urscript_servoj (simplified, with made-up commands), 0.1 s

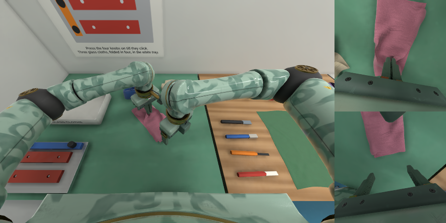R joints 91 20 -92 122 115 -108 91, 351 -29 881, -2 1 -100, 71 -70 -2, 90. L joints 79 25 -79 98 111 -117 -30, 483 89 848, -1 1 -100, -65 76 1, 2. Torso joints 267. Base. Head 0 55. Camera 168 0 1290, 57 0 -82, 0 -100 0
right: servoj([1.5945, 0.3442, -1.6115, 2.1214, 2.0093, -1.8876, 1.5932])
right: rq_move(47)
left: servoj([1.3836, 0.4405, -1.3729, 1.7137, 1.9341, -2.0391, -0.5201])
left: rq_move(250)
set_torso([0.267])
set_base([0.000, 0.000, 0.0000])
set_head([-0.0014, 0.9596])

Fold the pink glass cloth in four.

left: servoj([1.3807, 0.4299, -1.3541, 1.6443, 1.9207, -2.0342, -0.5849])
left: rq_move(241)
set_head([-0.0038, 0.9613])
